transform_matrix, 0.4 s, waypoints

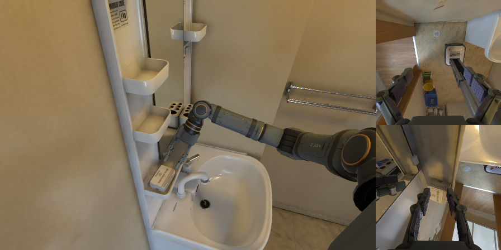R 547 -377 1133, 35 46 -81, -93 10 -35, 38. L 402 336 1432, 0 0 -100, 0 -100 0, 106. Camera 340 134 1743, 22 -75 -62, -96 -29 1
right matrix: 0.083 -0.933 0.351 0.547 -0.880 0.096 0.464 -0.377 -0.467 -0.348 -0.813 1.133; gripper: 0.038
left matrix: 1.000 -0.001 -0.002 0.402 -0.001 -1.000 0.000 0.336 -0.002 0.000 -1.000 1.432; gripper: 0.106

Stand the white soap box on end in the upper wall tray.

right matrix: -0.068 -0.964 0.257 0.559 -0.864 0.186 0.468 -0.340 -0.499 -0.190 -0.846 1.142; gripper: 0.078
left matrix: 1.000 -0.001 -0.001 0.403 -0.001 -1.000 0.000 0.337 -0.001 0.000 -1.000 1.432
